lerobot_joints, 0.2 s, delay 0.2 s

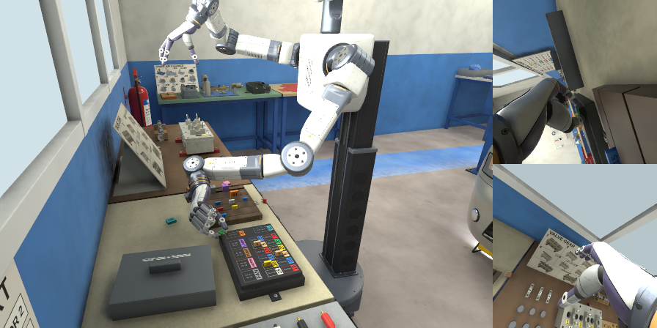R joints 100 24 -69 92 -115 99 -119, 596 -63 1261, 0 0 -100, 100 0 0, 96, tips 15 -12 123, 21 106 124, 4 106 125, -13 107 122, -28 104 102. L joints 34 19 -36 62 -29 -111 35, 521 415 845, -64 59 -48, -68 -74 1, 15, tips 15 -26 124, 15 -68 126, 6 -44 74, -10 -40 66, -21 -39 60. Torso joints 763. Base. Camera 579 1133 1352, -17 -90 -39, -98 19 0
{"right_j1.pos": 99.6, "right_j2.pos": 24.4, "right_j3.pos": -69.3, "right_j4.pos": 92.4, "right_j5.pos": -114.7, "right_j6.pos": 98.8, "right_j7.pos": -118.5, "right_grip.pos": 100, "right_thumb_x.pos": 15.0, "right_thumb_y.pos": -12.0, "right_thumb_z.pos": 123.1, "right_index_x.pos": 21.1, "right_index_y.pos": 105.6, "right_index_z.pos": 124.2, "right_middle_x.pos": 4.0, "right_middle_y.pos": 106.3, "right_middle_z.pos": 125.3, "right_ring_x.pos": -12.5, "right_ring_y.pos": 106.7, "right_ring_z.pos": 121.6, "right_little_x.pos": -28.1, "right_little_y.pos": 104.4, "right_little_z.pos": 102.2, "left_j1.pos": 34.4, "left_j2.pos": 18.8, "left_j3.pos": -35.5, "left_j4.pos": 61.5, "left_j5.pos": -29.3, "left_j6.pos": -111.2, "left_j7.pos": 34.8, "left_grip.pos": 16, "left_thumb_x.pos": 14.9, "left_thumb_y.pos": -26.1, "left_thumb_z.pos": 124.1, "left_index_x.pos": 15.4, "left_index_y.pos": -68.0, "left_index_z.pos": 125.7, "left_middle_x.pos": 6.1, "left_middle_y.pos": -44.1, "left_middle_z.pos": 74.0, "left_ring_x.pos": -9.6, "left_ring_y.pos": -39.7, "left_ring_z.pos": 66.1, "left_little_x.pos": -21.2, "left_little_y.pos": -39.0, "left_little_z.pos": 59.6, "t1.pos": 762.6, "forward.pos": 0.0, "left.pos": 0.0, "turn_left.pos": 0.0}

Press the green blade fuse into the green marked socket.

{"right_j1.pos": 99.6, "right_j2.pos": 24.4, "right_j3.pos": -69.3, "right_j4.pos": 92.4, "right_j5.pos": -114.7, "right_j6.pos": 98.7, "right_j7.pos": -118.6, "right_grip.pos": 100, "right_thumb_x.pos": 14.9, "right_thumb_y.pos": -12.0, "right_thumb_z.pos": 123.1, "right_index_x.pos": 21.1, "right_index_y.pos": 105.6, "right_index_z.pos": 124.3, "right_middle_x.pos": 3.9, "right_middle_y.pos": 106.3, "right_middle_z.pos": 125.3, "right_ring_x.pos": -12.6, "right_ring_y.pos": 106.7, "right_ring_z.pos": 121.6, "right_little_x.pos": -28.1, "right_little_y.pos": 104.3, "right_little_z.pos": 102.2, "left_j1.pos": 34.7, "left_j2.pos": 18.6, "left_j3.pos": -36.1, "left_j4.pos": 60.8, "left_j5.pos": -29.8, "left_j6.pos": -111.3, "left_j7.pos": 34.5, "left_grip.pos": 6, "left_thumb_x.pos": 15.0, "left_thumb_y.pos": -32.3, "left_thumb_z.pos": 124.2, "left_index_x.pos": 15.4, "left_index_y.pos": -59.0, "left_index_z.pos": 124.8, "left_middle_x.pos": 6.5, "left_middle_y.pos": -44.1, "left_middle_z.pos": 73.3, "left_ring_x.pos": -9.7, "left_ring_y.pos": -39.7, "left_ring_z.pos": 66.1, "left_little_x.pos": -20.6, "left_little_y.pos": -39.1, "left_little_z.pos": 59.2, "t1.pos": 762.6, "forward.pos": 0.0, "left.pos": 0.2, "turn_left.pos": 0.0}
